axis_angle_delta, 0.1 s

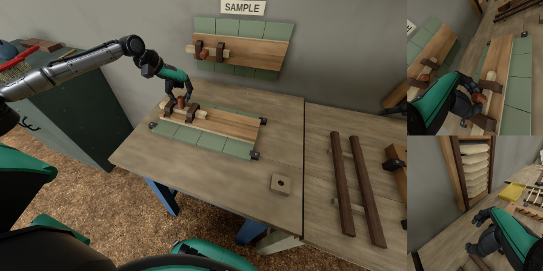R 639 -339 143, 58 27 -77, 42 -91 0, 48, tips 15 15 125, 24 78 125, 6 78 125, -10 40 66, -21 39 59. L 535 300 104, 0 1 -100, -69 73 1, 23, tips 16 -27 124, 24 -65 125, 6 -64 125, -10 -41 56, -22 -41 51. Base. Head 22 44. Camera 122 30 466, 59 27 -77, 37 -93 -4

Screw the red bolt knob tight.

right position: 0.0 0.0 0.0; gripper: 4.8; index: 0.0 0.0 0.0; middle: 0.0 0.0 0.0; ring: 0.0 0.0 -0.1; little: 0.1 0.0 0.0
left position: -0.1 0.0 -0.1; rotation: -0.01 0.02 -1.00 27.0; gripper: 0.8; thumb: 0.0 -1.5 -0.4; index: -0.1 0.9 -0.2; middle: 0.0 0.7 -0.2; ring: 0.0 -0.2 -0.1; little: 0.0 0.0 0.0
base: 0.0 0.0 0.0
